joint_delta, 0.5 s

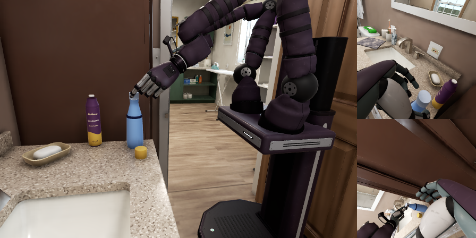R joints 22 -29 -3 135 66 57 -1, 381 -182 353, 24 97 -2, 89 -22 -39, 114, tips 15 -24 137, 21 109 141, 4 109 141, -13 110 136, -28 111 118. L joints -69 26 -62 116 100 -17 -20, 623 121 199, 62 -39 -68, -49 -87 5, 31, tips 15 -9 139, 15 -75 140, 7 -35 80, -9 -32 70, -22 -31 62. Torso joints 538. Camera 652 858 336, -22 -93 -30, -98 22 4

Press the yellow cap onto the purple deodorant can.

R500500500500500500500500 L591518592619098424924501t500500500i500500500m500500500r500500500l500500500
